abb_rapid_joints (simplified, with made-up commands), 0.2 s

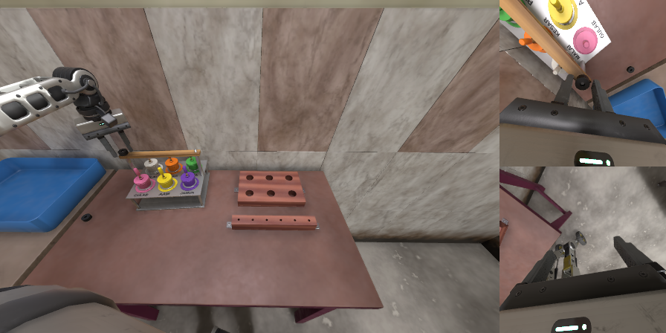R joints 106 101 -94 129 -85 101 -131, 270 -400 1053, 0 0 -100, -34 -94 0, 110. L joints 79 77 -76 73 -94 93 52, 421 549 1009, 0 0 -100, -83 56 0, 35. Torso joints 463. Base. Camera 120 23 1342, 70 21 -68, 28 -96 0
T_ROB_R: MoveAbsJ [106.3,101.5,-94.3,129.4,-85.0,100.9,-131.5], v10, fine, tool0;
T_ROB_R: g_MoveTo 110.0;
T_ROB_L: MoveAbsJ [79.0,77.0,-75.7,73.3,-93.6,92.6,52.1], v10, fine, tool0;
T_ROB_L: g_MoveTo 35.2;
Set_torso [463.2];
Set_base [0.0,0.0,0.0];

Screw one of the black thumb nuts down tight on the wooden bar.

T_ROB_L: MoveAbsJ [78.3,76.9,-74.6,73.2,-93.9,92.9,77.6], v30, fine, tool0;
